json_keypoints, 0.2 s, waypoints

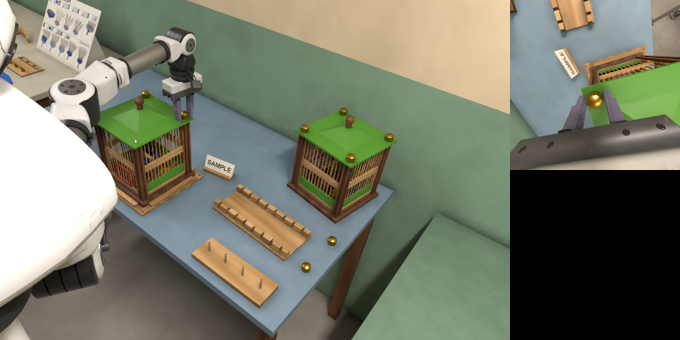R 806 354 247, -1 0 -100, -100 6 1, 33. Base. Camera 100 -441 889, 63 46 -63, 63 -77 7
{"arm": {"points": [806.2, 354.5, 367.3, 832.0, 352.6, 247.2, 779.2, 356.0, 247.5]}, "base": [0.0, 0.0, 0.000]}

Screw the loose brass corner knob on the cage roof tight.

{"arm": {"points": [806.1, 354.5, 368.1, 822.9, 374.1, 247.9, 788.6, 333.9, 248.2]}, "base": [-0.3, -0.5, 0.000]}
